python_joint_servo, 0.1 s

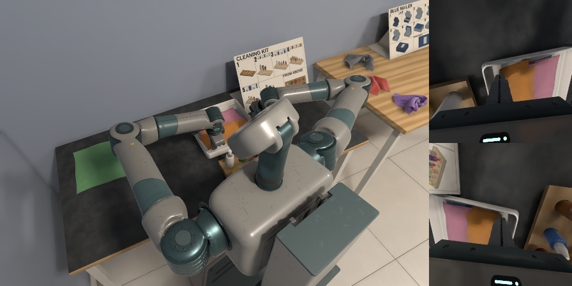R joints 72 76 -82 134 -112 76 -19, 479 -373 830, 26 3 -96, -95 19 -25, 2. L joints 90 -1 -101 102 -108 75 4, 520 -165 830, 23 -14 -96, 95 -19 26, 2. Torso joints 634. Base. Camera -184 315 1810, 55 -38 -75, -60 -80 -4
right.servo_j([1.256, 1.321, -1.437, 2.333, -1.963, 1.332, -0.336])
right.gripper.move(0.002)
left.servo_j([1.570, -0.012, -1.758, 1.779, -1.884, 1.313, 0.075])
left.gripper.move(0.002)
torso.move(0.634)
base.move(0.000, 0.000, 0.000)

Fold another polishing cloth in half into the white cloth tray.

right.servo_j([1.255, 1.322, -1.437, 2.331, -1.962, 1.331, -0.338])
right.gripper.move(0.016)
left.servo_j([1.572, -0.012, -1.756, 1.781, -1.881, 1.315, 0.075])
left.gripper.move(0.017)
